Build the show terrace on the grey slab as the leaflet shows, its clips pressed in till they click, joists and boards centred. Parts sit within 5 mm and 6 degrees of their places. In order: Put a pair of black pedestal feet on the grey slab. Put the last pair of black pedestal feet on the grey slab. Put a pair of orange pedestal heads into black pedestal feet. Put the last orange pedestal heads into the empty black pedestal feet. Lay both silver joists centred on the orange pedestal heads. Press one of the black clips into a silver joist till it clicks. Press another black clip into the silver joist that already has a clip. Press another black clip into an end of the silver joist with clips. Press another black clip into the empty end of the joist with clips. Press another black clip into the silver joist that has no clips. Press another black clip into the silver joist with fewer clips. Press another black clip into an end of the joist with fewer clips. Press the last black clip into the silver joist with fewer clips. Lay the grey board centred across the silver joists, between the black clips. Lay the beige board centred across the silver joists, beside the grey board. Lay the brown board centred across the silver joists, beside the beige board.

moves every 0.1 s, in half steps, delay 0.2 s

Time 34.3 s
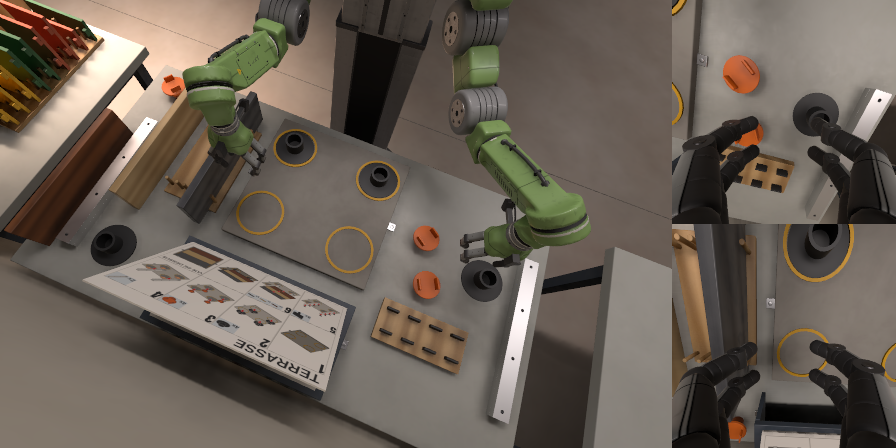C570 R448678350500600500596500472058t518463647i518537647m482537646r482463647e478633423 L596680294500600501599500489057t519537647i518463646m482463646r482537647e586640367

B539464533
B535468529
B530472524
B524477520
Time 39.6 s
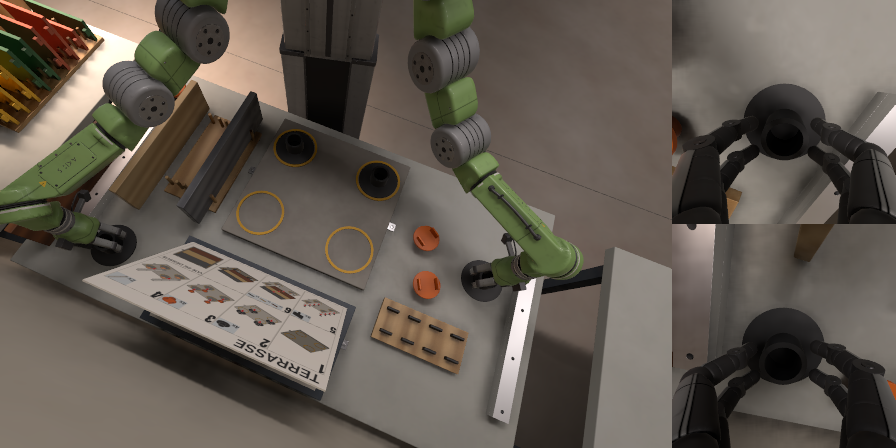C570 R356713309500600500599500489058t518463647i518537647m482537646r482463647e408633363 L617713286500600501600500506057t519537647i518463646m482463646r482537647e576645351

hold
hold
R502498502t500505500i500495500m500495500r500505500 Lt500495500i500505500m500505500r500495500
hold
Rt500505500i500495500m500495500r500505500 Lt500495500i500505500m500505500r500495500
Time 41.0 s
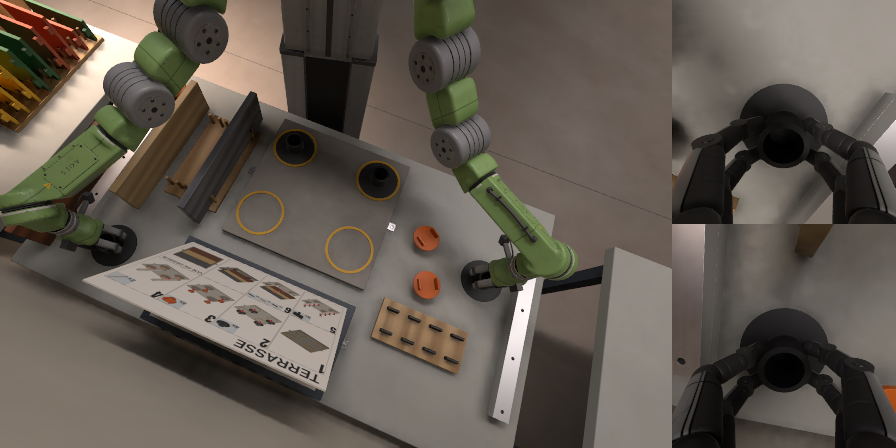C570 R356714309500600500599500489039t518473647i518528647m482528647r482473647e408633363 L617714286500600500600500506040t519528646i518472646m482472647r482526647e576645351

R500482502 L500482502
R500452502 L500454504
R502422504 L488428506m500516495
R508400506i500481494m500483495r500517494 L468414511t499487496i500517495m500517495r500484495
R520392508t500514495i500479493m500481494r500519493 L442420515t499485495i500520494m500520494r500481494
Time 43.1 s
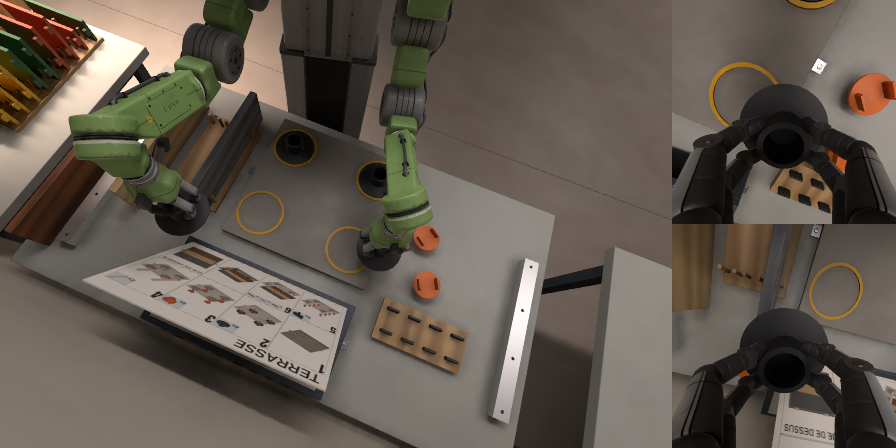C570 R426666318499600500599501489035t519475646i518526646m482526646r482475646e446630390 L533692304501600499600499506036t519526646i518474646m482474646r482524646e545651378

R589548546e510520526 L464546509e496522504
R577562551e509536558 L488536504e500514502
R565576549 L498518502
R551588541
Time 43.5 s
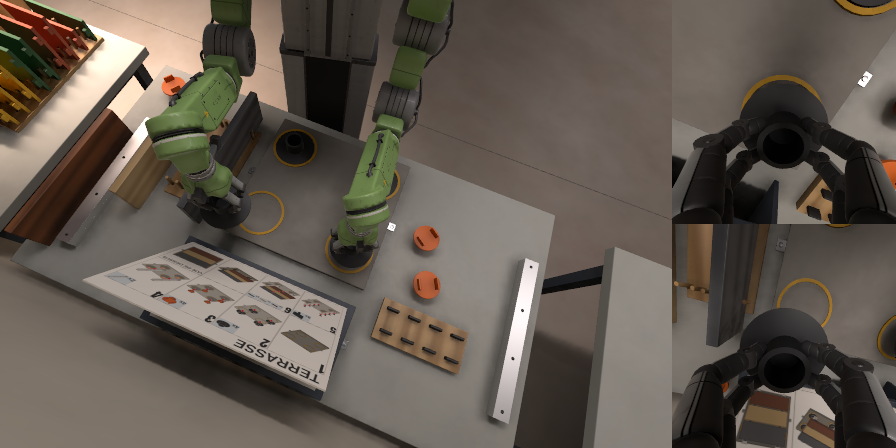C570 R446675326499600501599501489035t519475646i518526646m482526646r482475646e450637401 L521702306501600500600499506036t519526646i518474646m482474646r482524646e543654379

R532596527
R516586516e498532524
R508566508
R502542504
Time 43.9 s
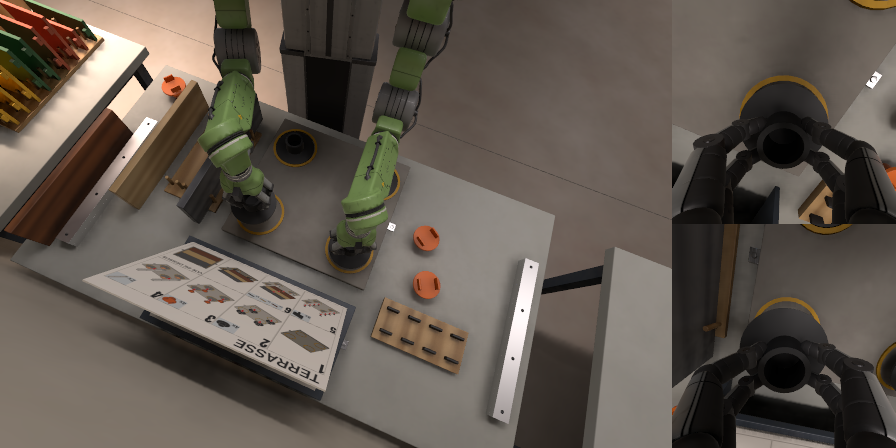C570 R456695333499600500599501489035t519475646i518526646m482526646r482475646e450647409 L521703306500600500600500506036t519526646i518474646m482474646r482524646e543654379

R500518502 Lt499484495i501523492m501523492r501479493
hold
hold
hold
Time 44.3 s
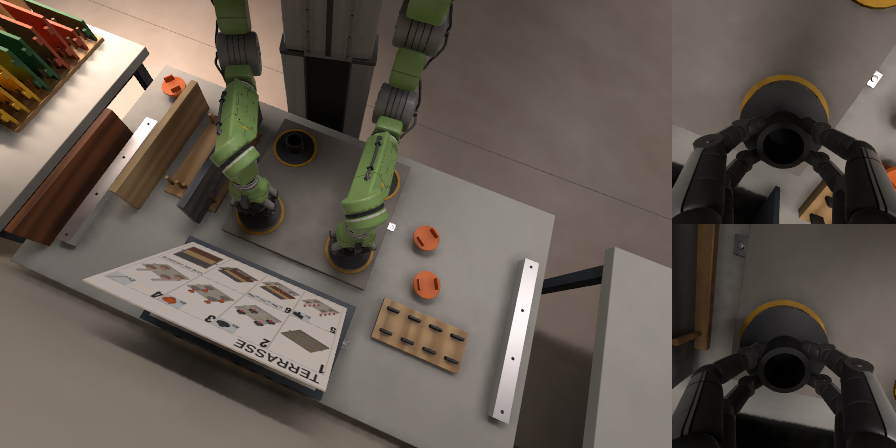C570 R457703334500600500599500489035t519475646i518526646m482526646r482475646e450649410 L521703306500600500600500506036t519526646i518474646m482474646r482524646e543654379

hold
hold
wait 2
R498514502 L502512504
R496530504 L502524506
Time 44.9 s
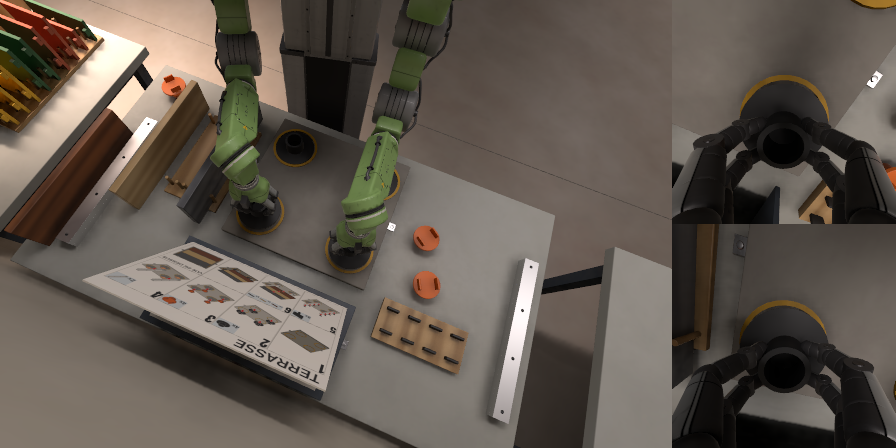C570 R456703334500600500599500489035t519475646i518526646m482526646r482475646e450649410 L521703306500600500600500506036t519526646i518474646m482474646r482524646e543654379

R498532504 L500526504
R500524500t499515495i501476492m501477492r501522492 L500522502
R500512500 L500512502
R500502502 Li501523492m501523492r501479493
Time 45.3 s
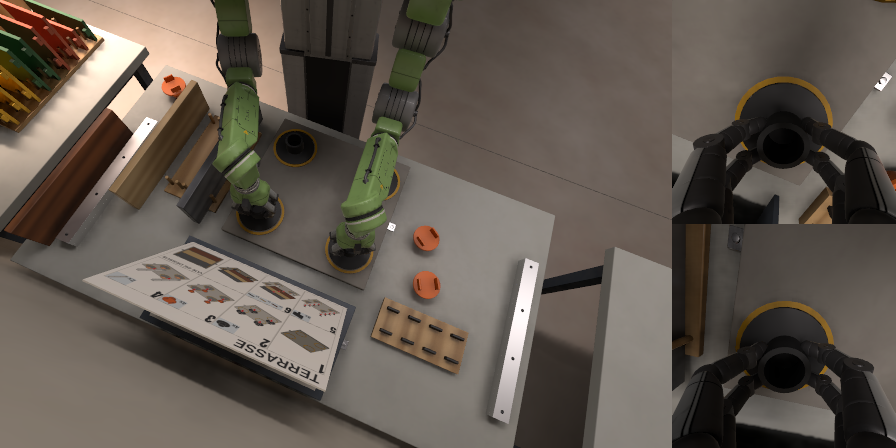C570 R456709334500600500599500489035t519475646i518526646m482526646r482475646e450651410 L521709307500600500600500506036t519526646i518474646m482474646r482524646e544655380

Li501523492m501523492r501479493
Li501523492m501524492r501479493
R500502502t500512497i501482495m501482495r501517495 Lt499488496i501518494m501518494r501484495
Rt500504499i500494499m500494499r500506499 Lt500496499i500506499m500506499r500494499
R500500502t500499500i500501500m500501500r500499500 Lt500501500i500499500m500499500r500501500
Rt500499500i500501500m500501500r500499500 Lt500501500i500499500m500499500r500501500
R500500502t500499500i500501500m500501500r500499500 L500498502t500501500i500499500m500499500r500501500
Rt500498500i500502500m500502500r500498500 Lt500502500i500498500m500498500r500502500
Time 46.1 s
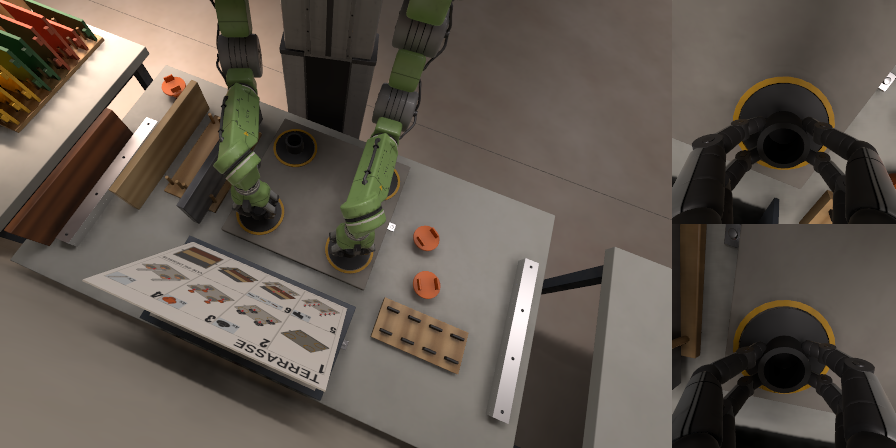C570 R456709334500600500599500489038t519473646i518527647m482527646r482473647e450651410 L521709307500600500600500506039t519528646i518472646m482472647r482526646e544655380

R500494502t500494500i500505500m500505500r500494500 L500494502t500505500i500495500m500495500r500506500
R500472502t500488500i500512500m500512500r500487500 L502472502t500511500i500487500m500488500r500514500
R500446502t500485500i500515500m500516500r500484500 L506448500t499515500i500484500m500485500r500517500
R494422500t500485500i500516500m500516500r500484500 L530444487t499515500i500485500m500485500r500516500
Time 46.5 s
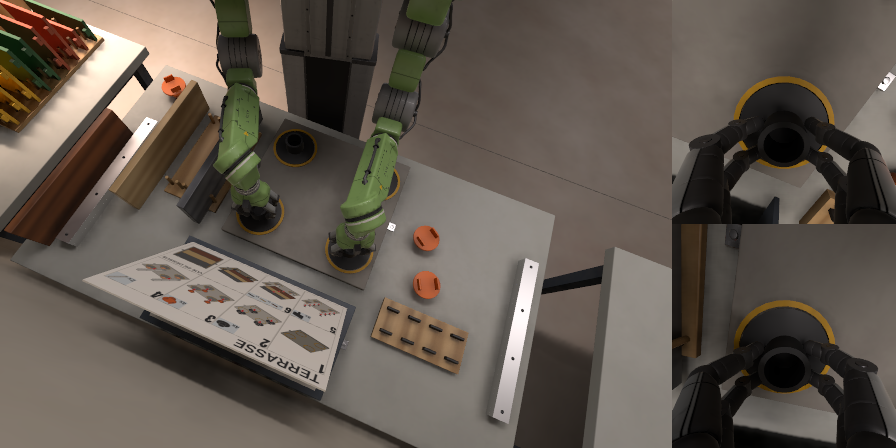C570 R456707334500600500599500489051t519466647i518533647m482533647r482467647e450650410 L521707307500600500600500506051t519534647i518466646m482466647r482533647e544655380

R486406494500496498500i500510500m500510500 L560452473e506488476
R472408483500492500500 L581472463e509496468
R455416471500486500500 L589488456e513500462
R439432461502482500500 L593500456
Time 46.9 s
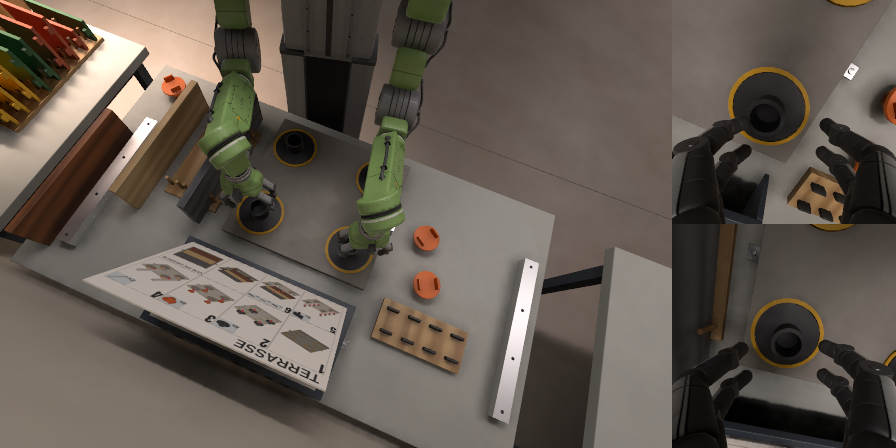C570 R452688332500600499600500492080t519452647i518548647m482548647r482452647e450643407 L532697302500600500600500506080t518548647i518452647m482452647r482548647e545652375

R425448457502478502500 L595502456
R417462455500476502500 L593502458
R411472460498476500500 L593498458500498498500
R405484466498476500500 L591500460
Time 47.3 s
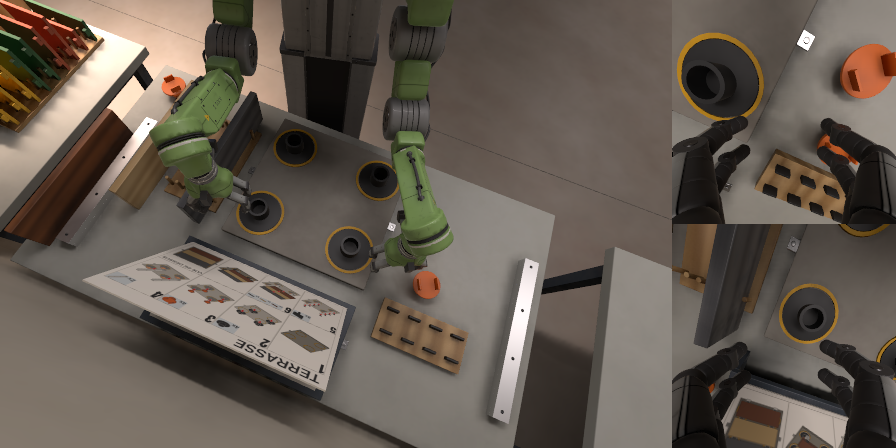C570 R437677322501600500600499508081t519452647i518548647m482548647r482452647e448634396 L552697292499600500600501506081t518548647i518452647m482452647r482548647e549652367

R400492474500476502500 L585500462
R398498486500476502500 L565500471
R396500498498478502500 L546498479
R396504510498480502500 L522498492
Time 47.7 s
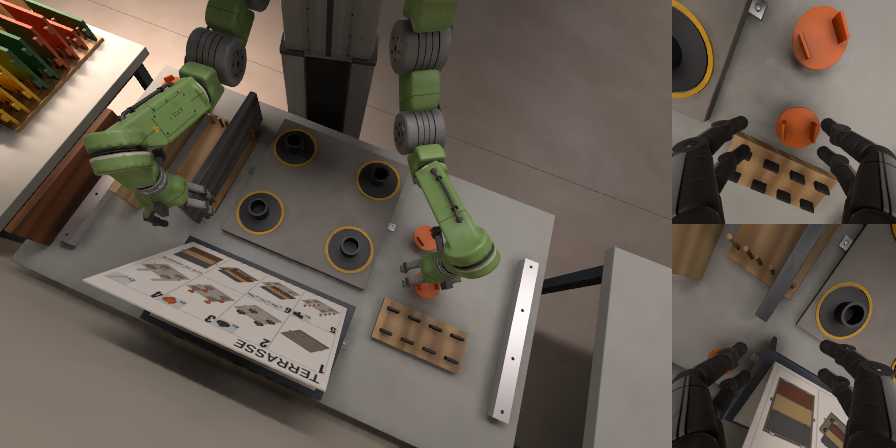C570 R418674317501600500597499523081t519452647i518548647m482548647r482452647e444631388 L569697284500600501600500507081t518548647i518452646m482452647r482548647e554649359

R398508518498480502500 L506498498
R398514516500480502500
R404522506500480502500 L500498502
R427532471498482502500
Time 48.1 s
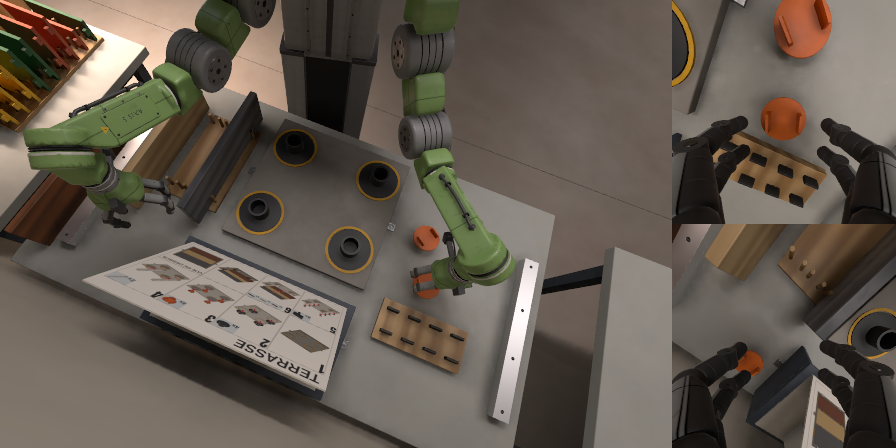C570 R396676318501600500592499538081t519452647i518548647m482548647r482452647e436629383 L573698282500600500600500507081t518548647i518452646m482452647r482548647e557648356

R457540437498484502500
R489540416498486504500
R512540410498490502500
R524546414498492502500
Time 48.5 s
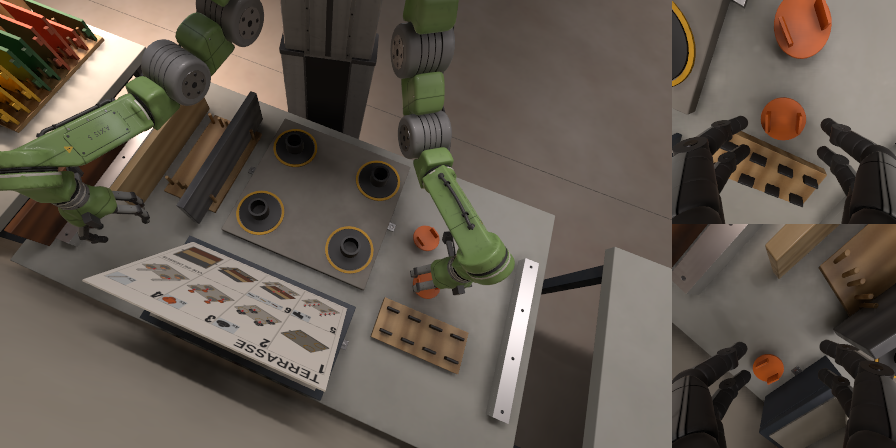C570 R382684307501600500586499551081t519452647i518548647m482548647r482452647e425629371 L573698282500600500600500507081t518548647i518452646m482452647r482548647e557648356

R525550426
R519548452498498502500
R514540476
R508526492
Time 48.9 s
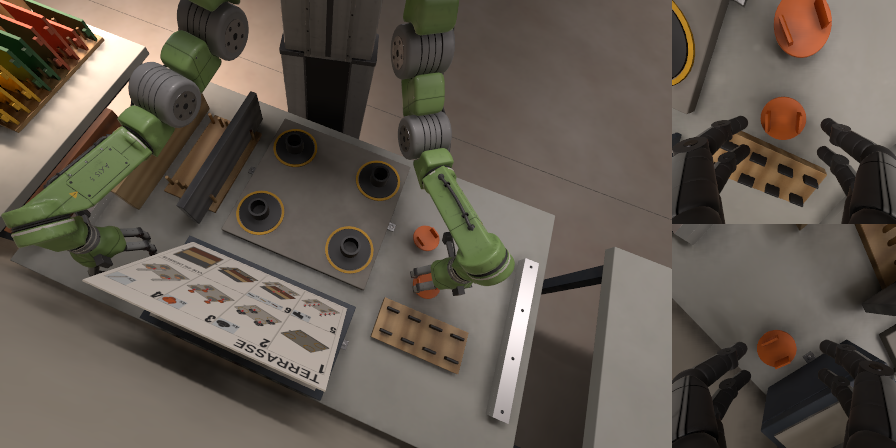C570 R386693293501600501584499555081t519452647i518548647m482548647r482452647e424629361 L573698281500600500600500507081t518548647i518452646m482452647r482548647e557648356

hold
hold
R504500500498498500500
hold
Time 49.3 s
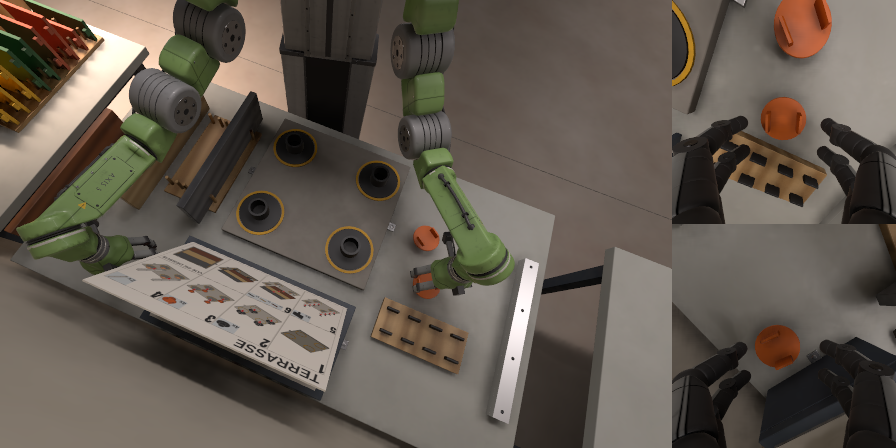C570 R387698291500600500584500555081t519452647i518548647m482548647r482452647e424630358 L573697282500600500600500507081t518548647i518452646m482452647r482548647e557648356

hold
R500498502
hold
R498500502 L500502502
R494516494 L500518502500502500500
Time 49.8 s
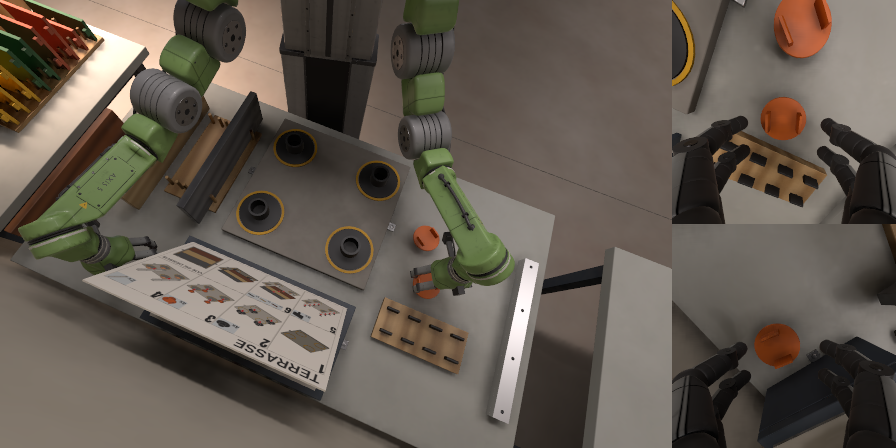C570 R387698290500600500583500555081t519452647i518548647m482548647r482452647e424630358 L573698282500600500600500507081t518548647i518452646m482452647r482548647e557648356

R490532488 L500536502
R492548490 L500550500
R496556496 L500556500
R500548500 L500548504
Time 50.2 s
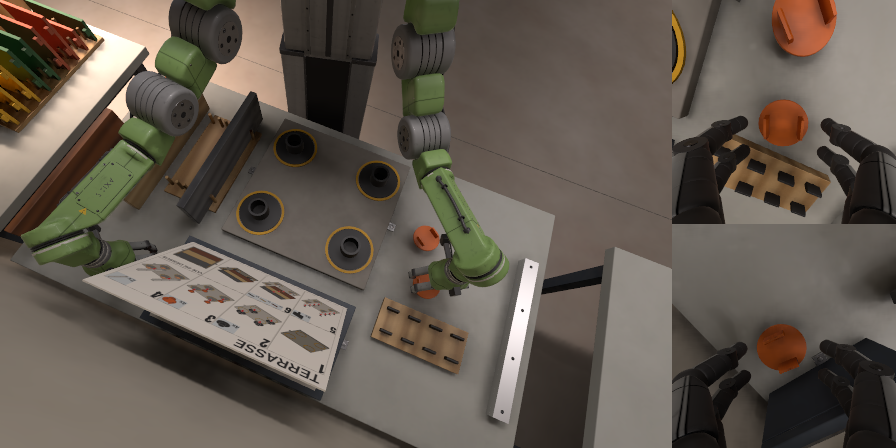C570 R385703288500600500583500556081t519452647i518548647m482548647r482451647e422630356 L573703282500600501600500506081t518548647i518452646m482452647r482548647e557649356

R502532502 L500532504498500500500
R502514504 L500516504
hold
hold
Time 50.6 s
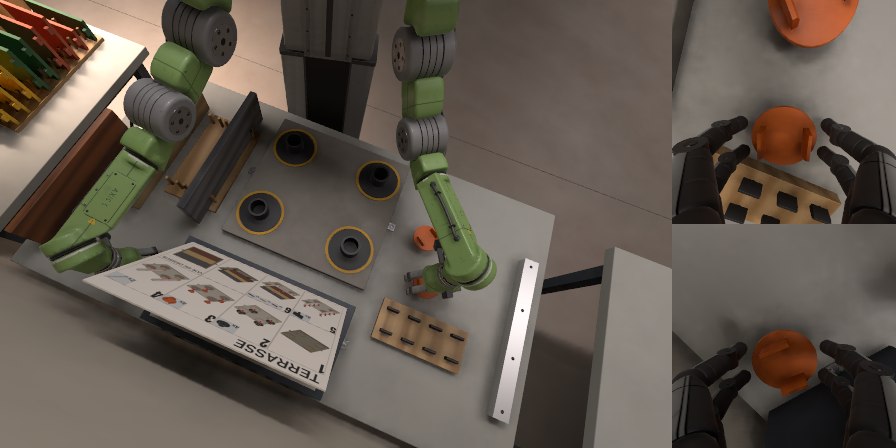C570 R385713288500600500583500555081t519452647i518548647m482548647r482452647e421632354 L573713282500600500600500506081t518548647i518452646m482452647r482548647e557651357

hold
Rt500504500i500498500m500497500r500503500 Lt500496500i500503500m500503500r500497500
Rt500506500i500496500m500495500r500505500 Lt500494500i500505500m500505500r500495500
Ri500496500 Li500505500m500505500r500495500
Rt500503500i500496500m500495500r500505500 Lt500497500i500505500m500505500r500495500
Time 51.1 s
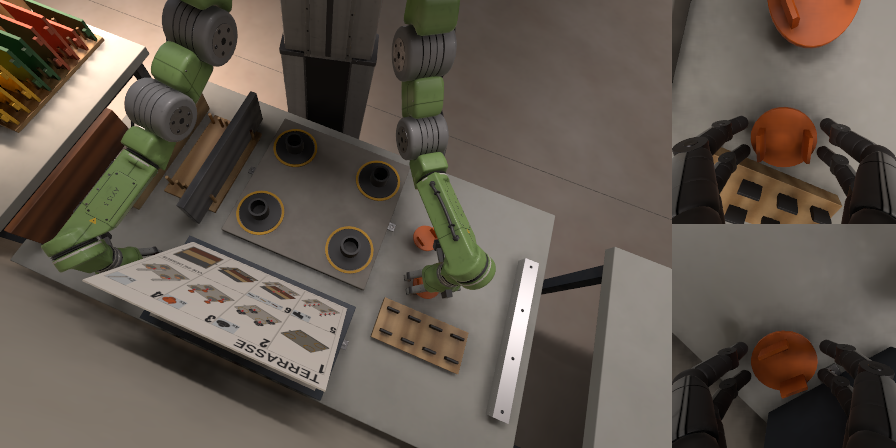C570 R385713288500600500583500555078t519454647i518547647m482547647r482453647e421632354 L573713282500600500600500506077t518546647i518453646m482453647r482547647e557651357

Rt500504500i500495500m500495500r500505500 Lt500496500i500505500m500505500r500495500
Rt500504500m500495500r500505500 Lt500496500i500505500m500505500r500495500
Rt500505500i500495500m500495500r500505500 Lt500495500i500505500m500505500r500495500
Rt499500500i500495500m500499500r500505500 Lt501500500i500505500m500501500r500499500
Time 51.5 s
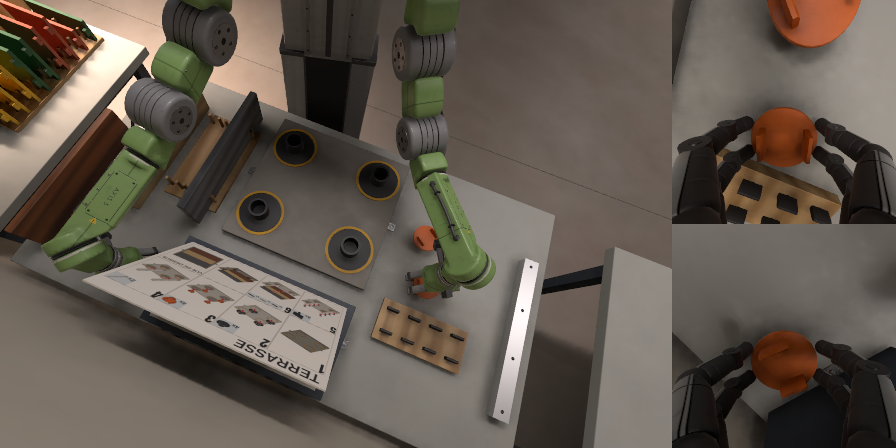C570 R385713288500600500583500555066t519460647i518541647m482541647r482459647e421632354 L573713282500600500600500506064t518540647i518460647m482459647r482541647e557651357

Rt500502500i500496500m500496500r500504500 Lt500496500i500506500m500506500r500494500
Rt500507499i500490499m500489499r500510499 Lt500491499i500512499m500513499r500487499
Rt500512498i500484497m500482497r500517497 Lt500487498i500517497m500518497r500481497
Rt500513498i500482497m500482497r500518497 Li500517497
R500494502t500512498i500483497 L500494502i500517497
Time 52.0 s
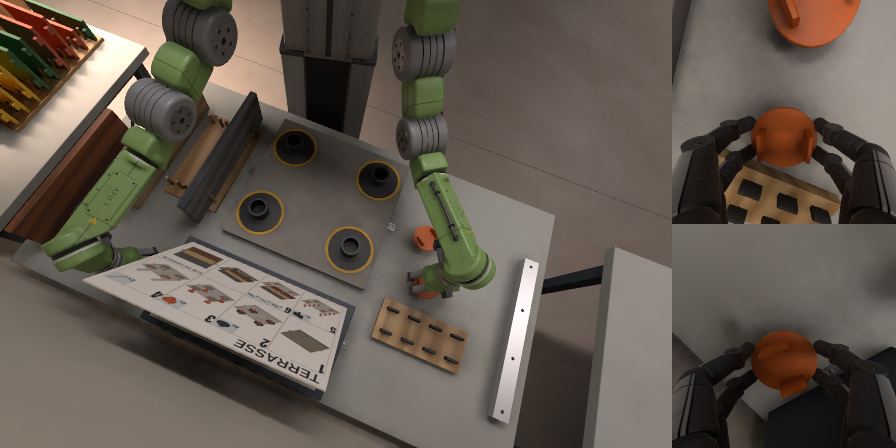C570 R385713288500600500583500555063t518461647i518540647m482539647r482461647e421632354 L573713282500600500600500506061t519539647i518461647m482461647r482539647e557651357

R500470502 L500472502m500517497
R500442504 L500444502
R496418516 L492420506500502500500
R493406532 L478410514500506500500
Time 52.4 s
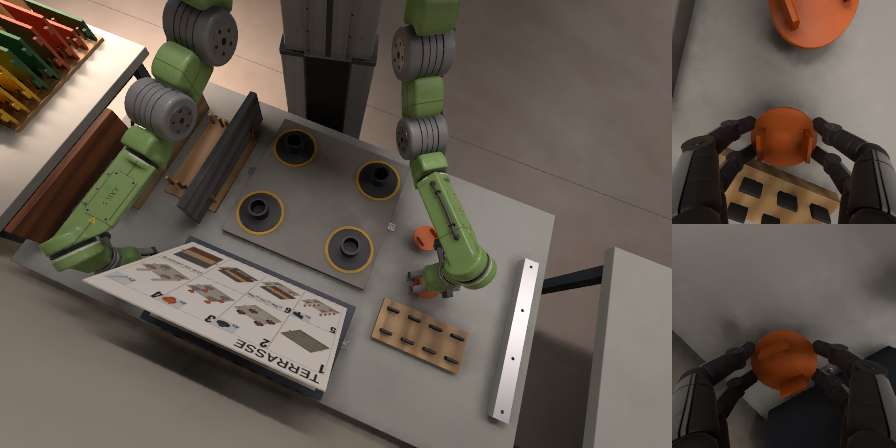C570 R385710288500600500583500555061t519462646i518539647m482539646r482461647e422632355 L573711282500600500600500506060t519538647i518462647m482461647r482539647e557651357

R489408550 L454418525500512502500
R483416564e505480540 L433434535500516502500e490494506
R483426574 L419456541502518500500
R485432580502498500500 L413476544500520500500
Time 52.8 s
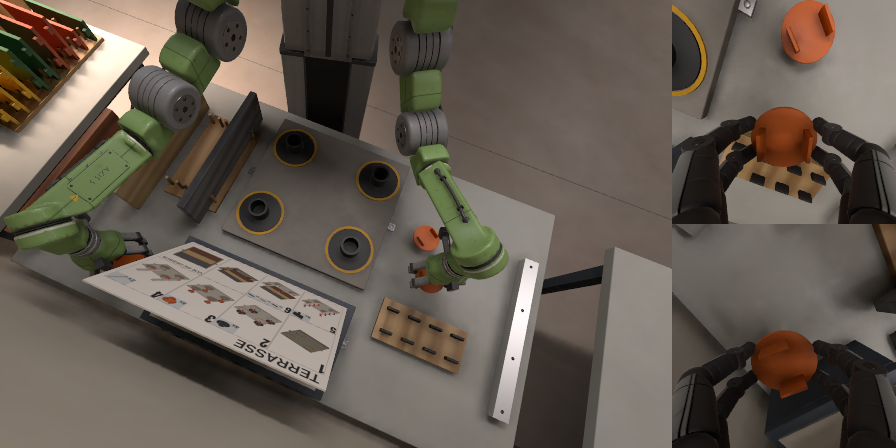C570 R383690296500600499583501555061t519462646i518539647m482539646r482461647e424629364 L566692285500600499600500500060t519538647i518462647m482462647r482539647e553648360

R499434582502496500500 L409492546502522500500
R519434576 L407498546502522502500
R551440551502496500500 L407502548502522502500
R578450523504494500500 L409506548500522502500
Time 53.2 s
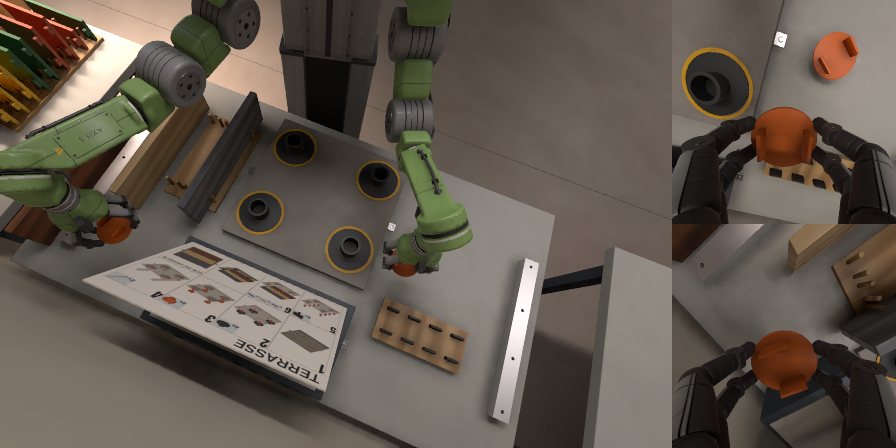C570 R381677310500600499583501556061t519462646i518539647m482539646r482461647e426627373 L549687293501600499599499487060t519538647i518462647m482462647r482539647e549649367

R596464500e538500513 L413506544500522502500
R604474488502496498500e536508507 L421506539502520502500
R606484488502494498500e536508509 L442512527502514502500
R606488496502494498500 L468516517500508502500
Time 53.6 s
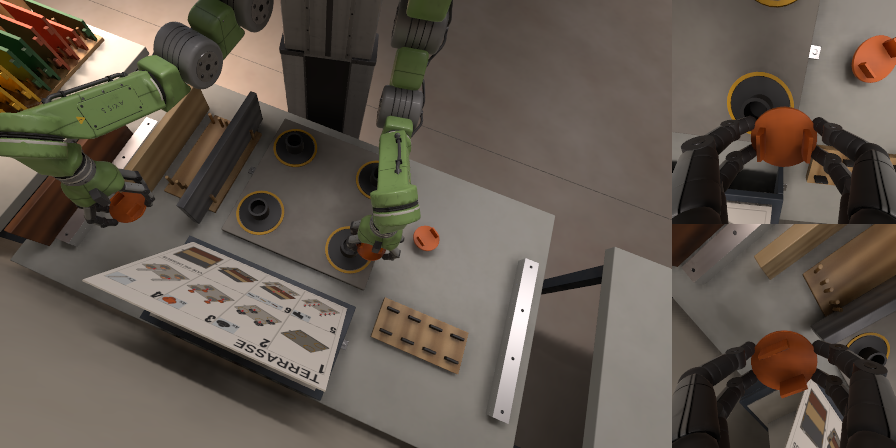C570 R396666317499600499581501559061t519462646i518539647m482539646r482461647e435625380 L529688303500600499596499471060t519538646i518462647m482462647r482539647e544650375

R608494508502494498500 L488512508
R606498520500494498500
R603506534500494498500
R599512542500494500500 L500500504
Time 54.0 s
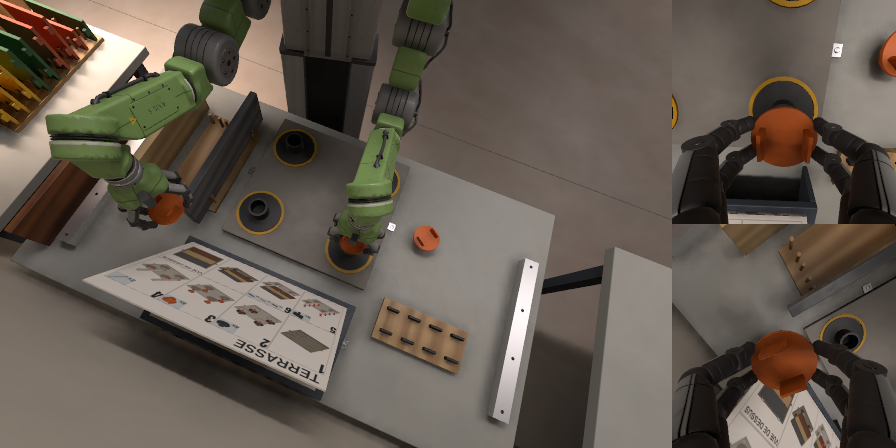C570 R421663316499600500578501562061t519462646i518539647m482539646r482461647e445626387 L521691307500600500593500464060t519538646i518462647m482462647r482539647e543652377

R595524548502494500500 Le500474504
R589536550502494498500
R579550549502494498500
R569564545502494498500
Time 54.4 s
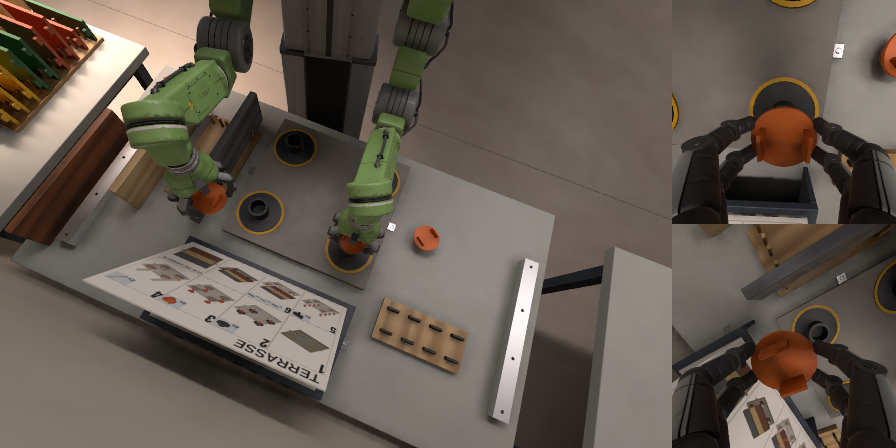C570 R440665323499600499576501565061t519462646i518539647m482539646r482461647e449630396 L521691307499600500593500464060t519538646i518462647m482462647r482539647e543652377

R551580535
R532584523500498498500e499544532
R516570512
R506550506 Le502472504
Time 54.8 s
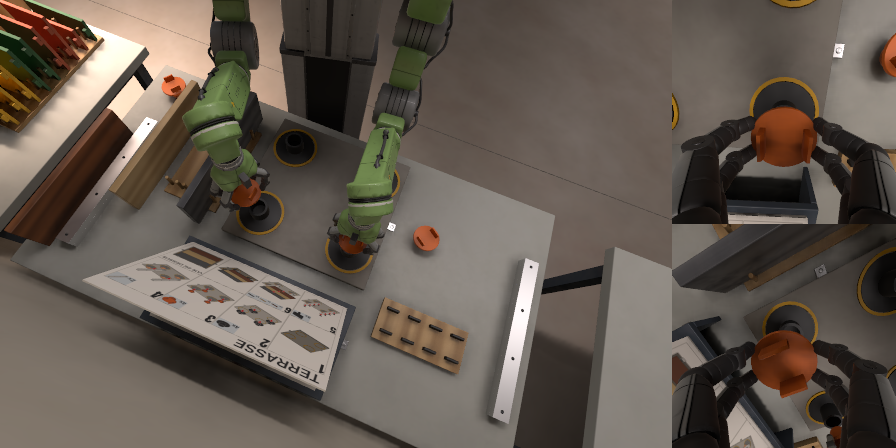C570 R455682333499600500573501568061t519462646i518539647m482539646r482461647e450642407 L521691307499600500593500464060t519538646i518462647m482462647r482539647e543652377

R502526502 Lt499489498i501517497m501517497r501483497e500472504
R500508502 Li501517497m501517497r501483497e500472504
R500500502 Li501517497m501517497r501483497e500472504
Li501517497m501517497r501483497e500472504
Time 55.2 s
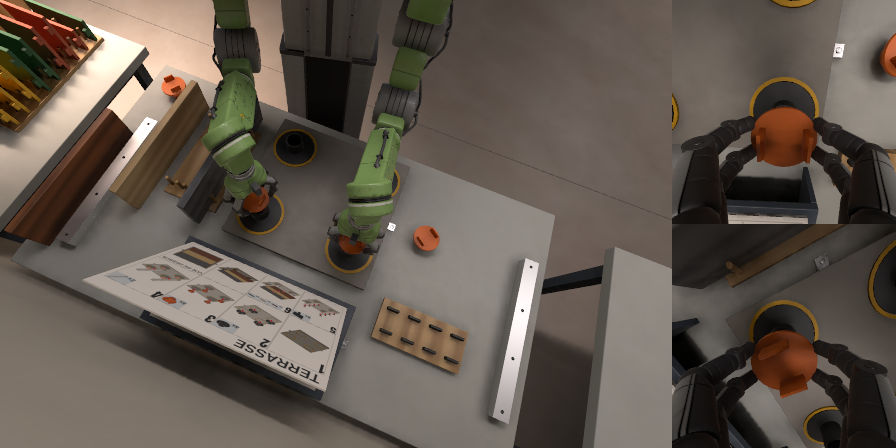C570 R457691334500600500573500568061t519462646i518539647m482539646r482461647e450645409 L521691307499600500593500464060t519538646i518462646m482462647r482539647e543652377

Li501517497m501517497r501483497e500472504
Li501517497m501517497r501483497e500472504
Li501517497m501517497r501483497e500472504
Li501517497m501517497r501483497e500472504
Li501517497m502517497r501483497e500472504
Li502517497m502517497r502483497e500472504
Li502517497m502517497r502483497
Li502517497m502517497r502483497
R500502502 L500502502i502517497m502517497r502483497
R500518502500498500500 L500518502500502498500i502517497m502517497r502483497
R498536502500494500500 L500536502500504498500i502517497m502517497r502483497
R498542502 L500542502i502517497m502517497r502483497
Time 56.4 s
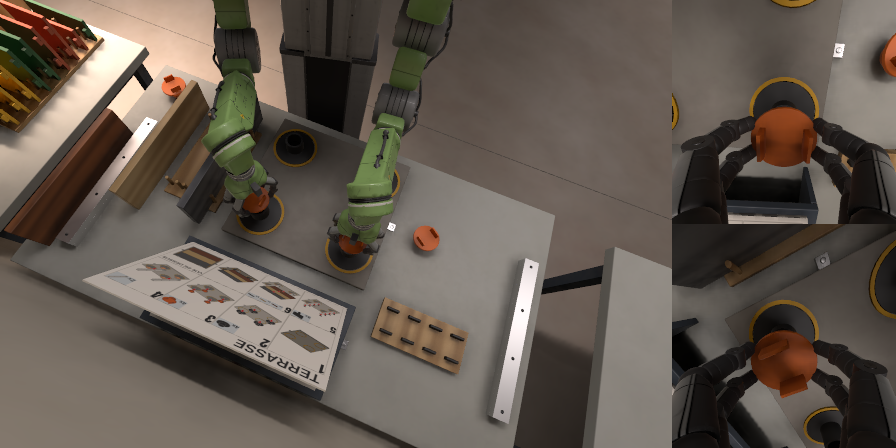C570 R456691334500600500573500568061t519462646i518539647m482539646r482461647e450646409 L521691307499600500593501464060t518538646i518462646m482461647r482539647e543652377

R500540502 L500540502i502517497m502517497r502483497
R500536502 L502534504i502517497m502517497r502483497
R500530502 L502528502i502517497m502517497r502483497
R500516502 L500516502i502517497m502517497r502483497
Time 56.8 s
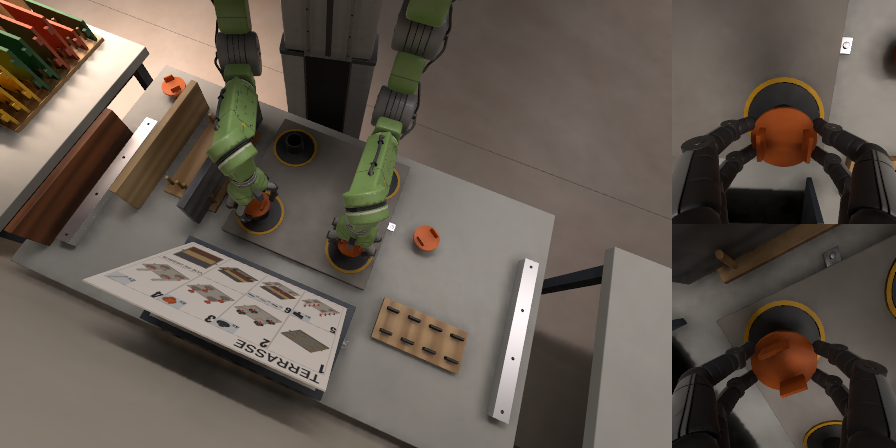C570 R456701334500600500571500570061t519462646i518539647m482539646r482461647e450650410 L521701307500600500593500462060t518538646i518462646m482461647r482539647e543656379

Li502517497m502517497r502483497
Li502517497m502517497r502483497
Li502517497m502517497r502483497
Rt500509499i500488498m500487498r500513498 Lt500492499i501513498m501513498r501487498
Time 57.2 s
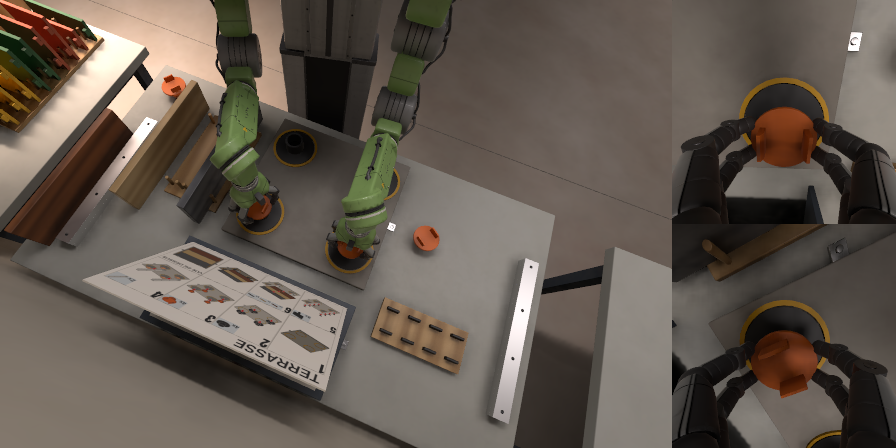C570 R456704334500600500571500570063t519461647i518540647m482539647r482461647e450650410 L521704307500600500593500463062t519539647i518461647m482461647r482540647e543657379

Rt500503500i500496500m500495500r500504500 Lt500497500i500504500m500504500r500496500
Rt500499500i500501500m500501500r500499500 Lt500501500i500499500m500499500r500501500
Rt500499500i500501500m500501500r500499500 Lt500501500i500499500m500499500r500501500
R500498502t500498500i500501500m500502500r500498500 Lt500502500i500498500m500499500r500502500
Rt500498500i500502500m500502500r500498500 L500496502t500502500i500498500m500498500r500502500
R500496502t500494500i500506500m500506500r500495500 L500494502t500506500i500494500m500494500r500505500
R500480502t500492500i500508500m500507500r500493500 L500480502t500508500i500492500m500492500r500507500
R502460502i500506500 L500460502t500506500i500494500m500494500
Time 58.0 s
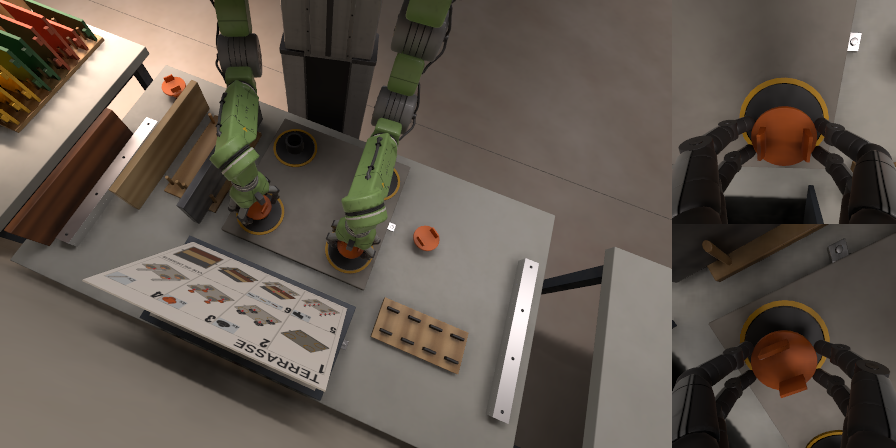C570 R456704334500600500571500570068t519459647i518542647m482542647r482458647e450650410 L521703307500600500593500463067t519542647i518459647m482459647r482542647e543657379

R502444502 L500444502
R500438502 L502438502
R500448502 L502448502
R500462500 L500462500
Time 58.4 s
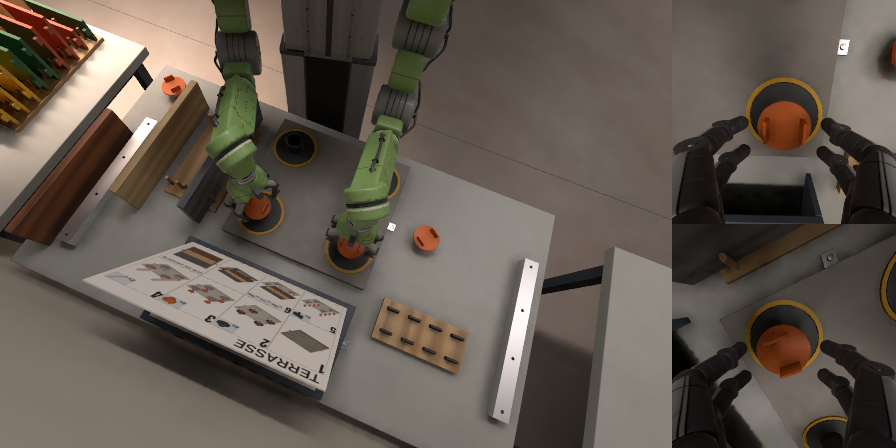C570 R456693334500600500571500570081t519451647i518549647m482548647r482452647e450647409 L521693307500600499593500462080t519548647i518452647m482452647r482548647e543653378

R500480500e500494494 L500480500e498478496
hold
L500500502
hold
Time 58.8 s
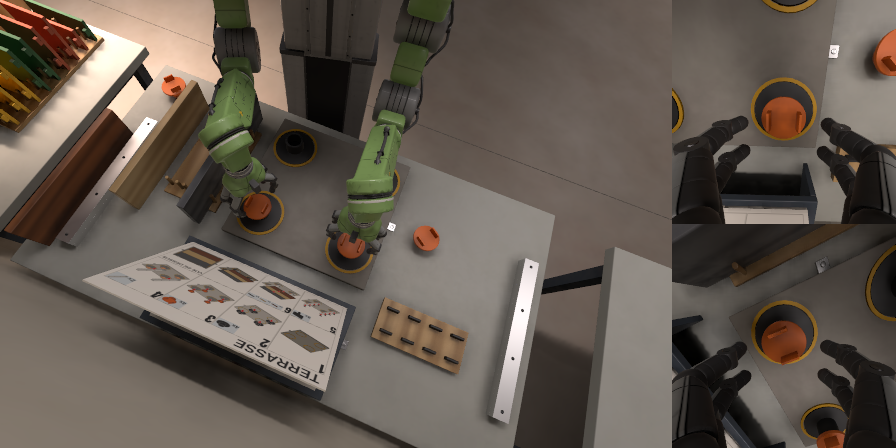C570 R456688334500600500571500570082t519451647i518549647m482548647r482452647e450645408 L521688307500600500593500463080t519549647i518452647m482452647r482548647e543649377

B499500500
B493502500
B480504499
B466507497
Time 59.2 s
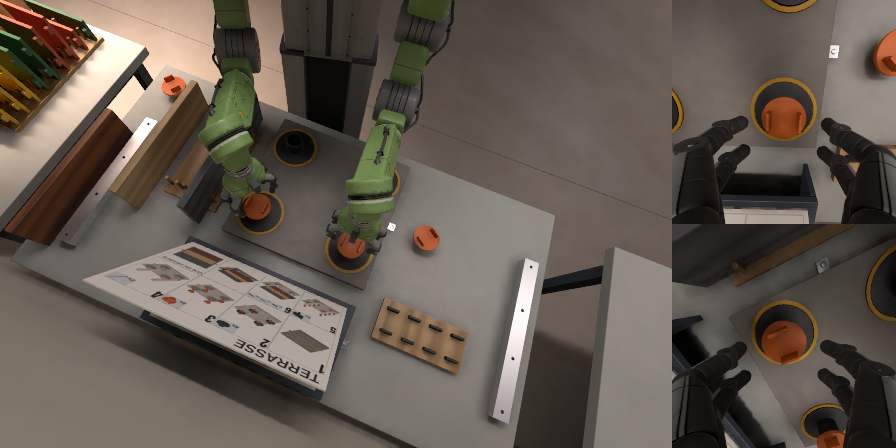C570 R456688334500600500571500570082t519451647i518549647m482548647r482452647e450645409 L521688308500600500593500463080t519549647i518452647m482452647r482548647e543649378

R504494514 B455509496
B447511496
R504496508 B441512497
B440512496
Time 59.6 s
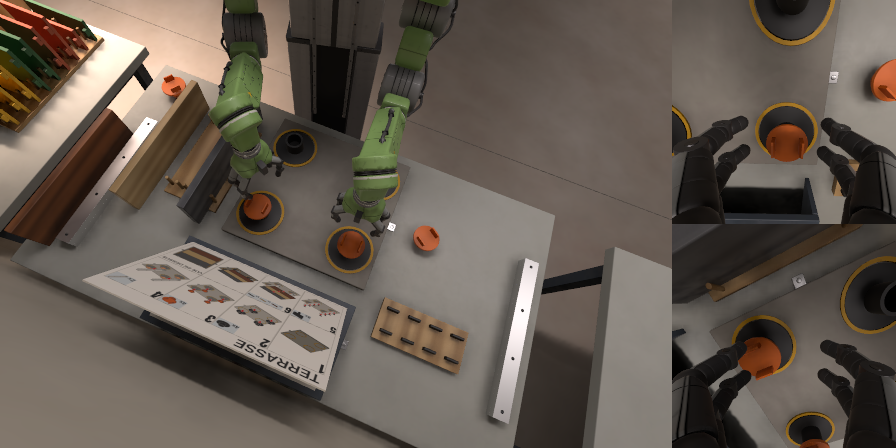C570 R461688353500600500572500570082t519451647i518549647m482548647r482452647e456645428 L526688326500600500592500462080t519549647i518452647m482452647r482548647e549649396

B443511496
B449510496
B458509497
B470506498
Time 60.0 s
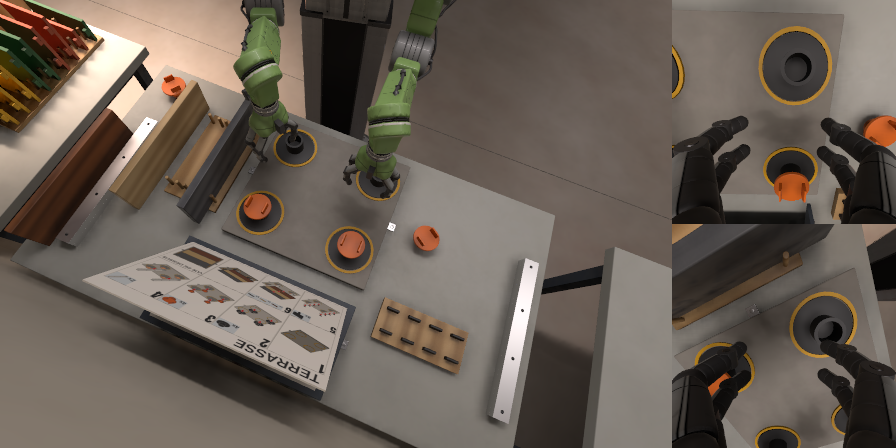C570 R469688378500600500573500569082t519451647i518549647m482548647r482452647e464645452 L533688350500600500592500461080t519549647i518452647m482452647r482548647e556649419

B483503499
hold
hold
hold
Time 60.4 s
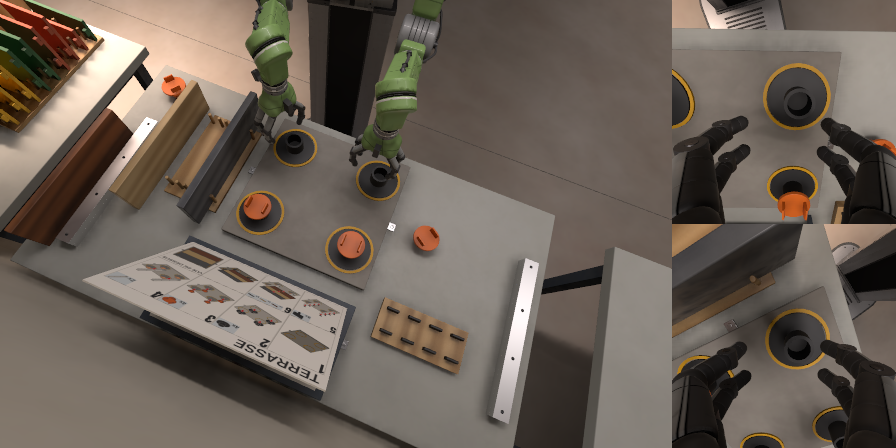C570 R472687388500600499573501568082t519451647i518549647m482548647r482452647e467645461 L536687359500600499592500460080t519549647i518452647m482452647r482548647e559649427

hold
hold
hold
hold
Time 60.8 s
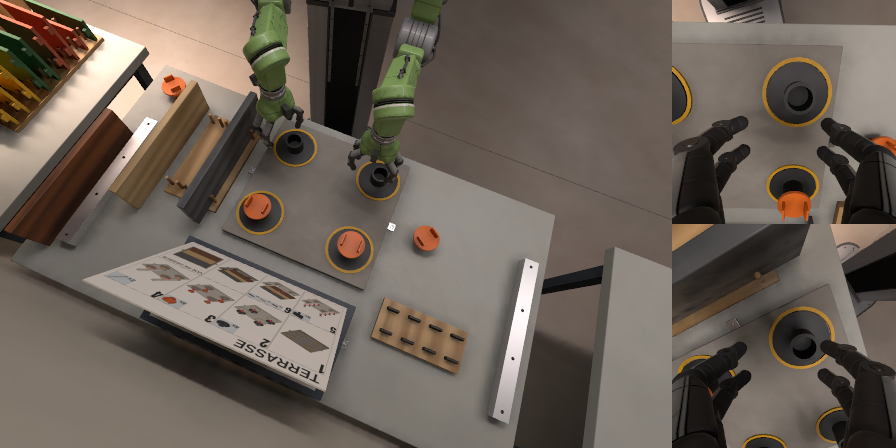C570 R471688385500600500573500568082t519451647i518549647m482548647r482452647e467645460 L535688357500600500592500460080t519549647i518452647m482452647r482548647e559649427

hold
hold
hold
R488474497500502500500 L521504481500494500500
